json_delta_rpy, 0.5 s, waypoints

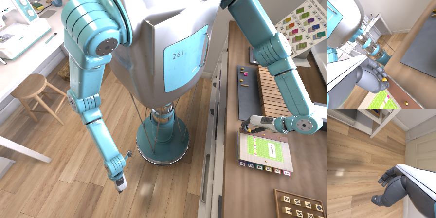R 144 -444 619, -51 -21 -84, 86 -24 -46, 40, tips 15 19 125, 21 74 125, 4 75 126. L 441 163 810, 0 -1 -100, 96 29 0, 12, tips 17 -33 124, 24 -60 126, 7 -61 125. Base. Camera 396 -347 1464, -41 37 -84, 67 74 0

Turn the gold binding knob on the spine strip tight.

{"right": {"position": {"x": -0.1, "y": 0.0, "z": 0.0}, "rotation": {"roll": 0.1, "pitch": -0.5, "yaw": 0.0}, "thumb": {"thumb_x": 0.5, "thumb_y": -0.4, "thumb_z": -0.3}, "index": {"index_x": -0.1, "index_y": 0.2, "index_z": 0.1}, "middle": {"middle_x": 0.0, "middle_y": -0.6, "middle_z": -0.4}}, "left": {"position": {"x": -1.2, "y": 0.2, "z": -0.6}, "rotation": {"roll": 0.2, "pitch": 0.0, "yaw": 55.7}, "grip": 0.17, "thumb": {"thumb_x": 0.0, "thumb_y": 2.0, "thumb_z": 0.0}, "index": {"index_x": 0.0, "index_y": -2.0, "index_z": 0.0}, "middle": {"middle_x": 0.0, "middle_y": -2.0, "middle_z": 0.0}}, "base": {"forward": -0.2, "left": -0.5, "turn_left": 0.0}}
